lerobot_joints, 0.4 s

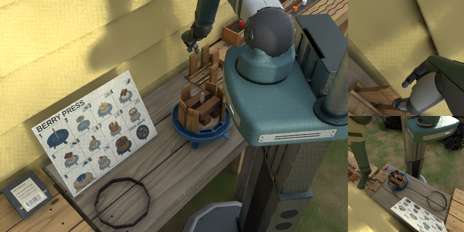R joints 82 81 78 -20 -33, 145 -625 159, -30 -19 -93, 56 -83 -1, 15, tips 15 26 125, 15 68 126, 7 44 74. Torso joints 986. Base. Camera 352 708 1153, -6 -68 -73, -100 9 -1
{"j1.pos": 81.7, "j2.pos": 81.1, "j3.pos": 77.7, "j4.pos": -20.1, "j5.pos": -32.8, "grip.pos": 16, "thumb_x.pos": 15.1, "thumb_y.pos": 25.7, "thumb_z.pos": 124.5, "index_x.pos": 15.4, "index_y.pos": 68.4, "index_z.pos": 125.8, "middle_x.pos": 6.5, "middle_y.pos": 43.6, "middle_z.pos": 73.9, "t1.pos": 985.7, "forward.pos": 0.0, "left.pos": 0.0, "turn_left.pos": 0.0}

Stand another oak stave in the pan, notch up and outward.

{"j1.pos": 81.6, "j2.pos": 83.2, "j3.pos": 76.7, "j4.pos": -24.9, "j5.pos": -41.5, "grip.pos": 16, "thumb_x.pos": 15.2, "thumb_y.pos": 25.1, "thumb_z.pos": 124.7, "index_x.pos": 14.5, "index_y.pos": 68.4, "index_z.pos": 126.0, "middle_x.pos": 5.7, "middle_y.pos": 43.4, "middle_z.pos": 73.5, "t1.pos": 985.7, "forward.pos": 0.0, "left.pos": 0.0, "turn_left.pos": 0.0}
